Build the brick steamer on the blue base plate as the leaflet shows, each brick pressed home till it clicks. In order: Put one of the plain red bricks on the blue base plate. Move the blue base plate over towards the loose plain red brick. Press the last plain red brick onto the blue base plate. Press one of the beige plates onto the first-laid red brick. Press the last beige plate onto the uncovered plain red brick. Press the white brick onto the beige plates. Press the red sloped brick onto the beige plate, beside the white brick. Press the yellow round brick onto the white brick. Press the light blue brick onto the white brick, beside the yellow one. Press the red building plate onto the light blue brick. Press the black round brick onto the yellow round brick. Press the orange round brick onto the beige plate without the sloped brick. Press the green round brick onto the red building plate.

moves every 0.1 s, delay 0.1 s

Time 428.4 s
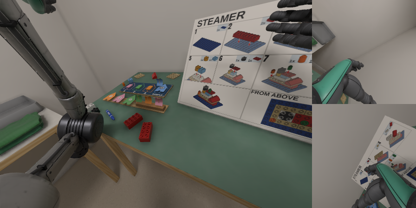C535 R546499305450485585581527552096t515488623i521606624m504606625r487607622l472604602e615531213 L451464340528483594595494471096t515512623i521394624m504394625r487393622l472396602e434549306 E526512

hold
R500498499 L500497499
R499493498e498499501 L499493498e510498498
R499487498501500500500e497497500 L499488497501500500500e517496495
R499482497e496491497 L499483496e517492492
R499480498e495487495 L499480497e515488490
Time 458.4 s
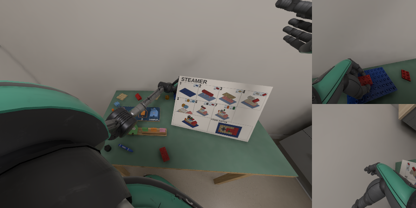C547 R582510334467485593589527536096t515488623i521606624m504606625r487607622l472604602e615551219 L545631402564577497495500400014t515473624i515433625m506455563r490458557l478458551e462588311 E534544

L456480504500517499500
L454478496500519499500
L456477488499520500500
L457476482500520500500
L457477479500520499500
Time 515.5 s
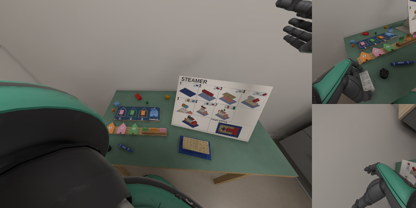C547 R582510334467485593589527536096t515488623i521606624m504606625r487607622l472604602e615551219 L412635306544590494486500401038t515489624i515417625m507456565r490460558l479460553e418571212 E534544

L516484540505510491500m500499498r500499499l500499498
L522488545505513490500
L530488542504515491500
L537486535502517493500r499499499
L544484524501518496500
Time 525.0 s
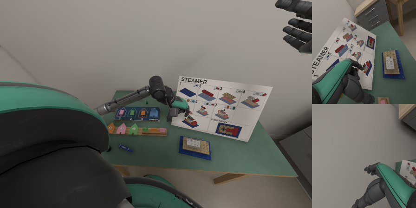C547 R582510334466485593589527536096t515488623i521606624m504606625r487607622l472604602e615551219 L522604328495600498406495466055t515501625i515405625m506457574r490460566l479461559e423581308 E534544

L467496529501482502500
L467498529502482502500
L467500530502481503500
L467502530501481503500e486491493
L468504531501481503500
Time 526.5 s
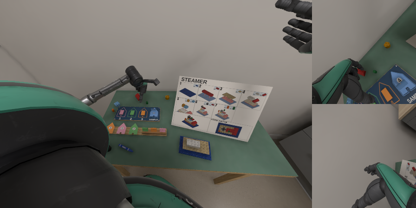C547 R582510334467485593589527536096t515488623i521606624m504606625r487607622l472604602e615551219 L476612377487599494486492401055t515501625i515405625m506457574r490460566l479461559e409572304 E534544

L486511529502481504500
L488512528502481504500
L489512528502481504500
L490512528502482504500
L491512528502482504500
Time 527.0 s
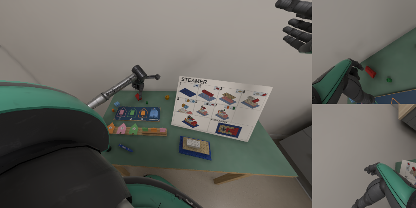C547 R582510334467485593589527536096t515488623i521606624m504606625r487607622l472604602e615551219 L468618392483598490521494402055t515501625i515405625m506457574r490460566l479461559e421577310 E534544

L492513527502482505500
L493513526502482505500
L494514521501486504500
L496514515501490503500
L498509508501494502500
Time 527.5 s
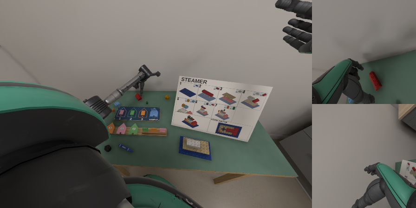C547 R582510334467485593589527536096t515488623i521606624m504606625r487607622l472604602e615551219 L464626405479597486549498413055t515501625i515405625m506457574r490460566l479461559e437578318 E534544

hold
hold
hold
L497509499
L494519497
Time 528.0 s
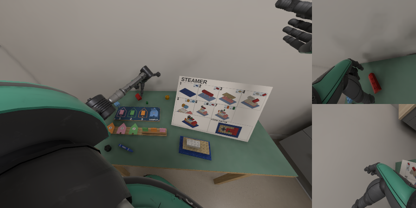C547 R582510334467485593589527536096t515488623i521606624m504606625r487607622l472604602e615551219 L464627406478597486552500415055t515501625i515405625m506457574r490460566l479461559e441578319 E534544

L495522497
L497518499501501500500
L499514499
L500510499
L500505500
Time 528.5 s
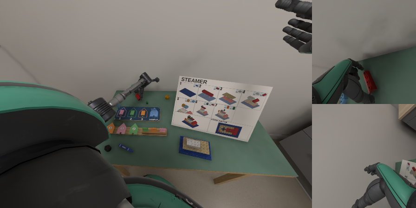C547 R582510334467485593589527536096t515488623i521606624m504606625r487607622l472604602e615551219 L462637406478597487552500414055t515501625i515405625m506457574r490460566l479461559e441580317 E534544

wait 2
Lt500499500i500503500
Lt500497500i500505500
hold
Lt500497500i500505500
Lt500497500i500505500
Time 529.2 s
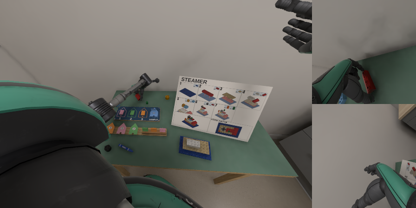C547 R582510334467485593589527536096t515488623i521606624m504606625r487607622l472604602e615551219 L462638406478597487551500414050t515499625i515410625m506457574r490460566l479461559e442580317 E534544

Li500505500
Lt500497500i500505500
Lt500497500i500505500
Li500505500
Lt500497500i500505500
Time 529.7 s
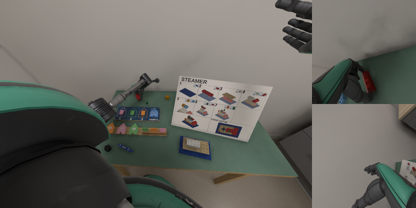C547 R582510334467485593589527536096t515488623i521606624m504606625r487607622l472604602e615551219 L462638406478597487551500414042t515495625i515418625m506457574r490460566l479461559e441580317 E534544

hold
Lt500487500i501513499m500500497r500500498l500500498
Lt501478499i502521497r500500497
Lt501476498i502522496m500500497l501500497
Lt502475497i503523495m500500497r500500497
Lm500500497r500500497l501500497
Lm500500497
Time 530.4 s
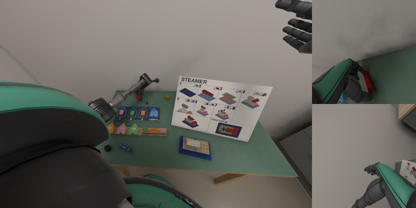C547 R582510334467485593589527536096t515488623i521606624m504606625r487607622l472604602e615551219 L462638406478597487551500414039t515493625i516421625m507457569r490460562l479461556e441580317 E534544

Lm500500497r500500497l500500498
Li501523496m500500497l500500498
L500498500
L501492499m500500497r500499498l500499498
L502485497500501499500
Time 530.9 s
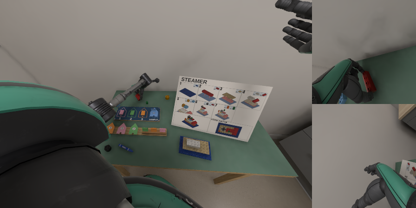C547 R582510334467485593589527536096t515488623i521606624m504606625r487607622l472604602e615551219 L462637406478597487551500414039t515493625i515420625m507457565r490460559l479461553e441580317 E534544

L506476489500505499500
L512469479499510499500m500498499r500499499l500499499e473497493
L516465470498515498500
L519465464497518498500
L521467462497519498500t501476498r499499499l500499499
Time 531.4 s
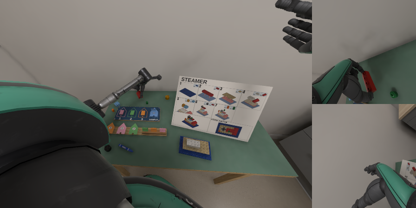C547 R582510334466485593589527536096t515488623i521606624m504606625r487607622l472604602e615551219 L468623396478597490536498407040t515493625i515420625m507455563r490459557l478459551e431579314 E534544

L523469462497519498500
L523471462497520499500
L524474462497520499500
L525477463497519500500
L526479464498519500500
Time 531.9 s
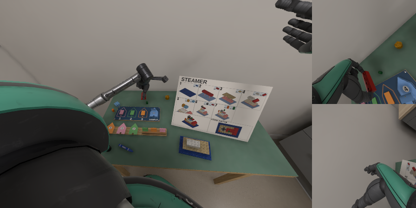C547 R582510334467485593589527536096t515488623i521606624m504606625r487607622l472604602e615551219 L480607376477597495501495400040t515493625i515420625m507455563r490458556l478458551e419576310 E534544

L528483464498519501500
L529486465498519501500
L531489465499520502500
L532492466500520502500
L532495467501519502500
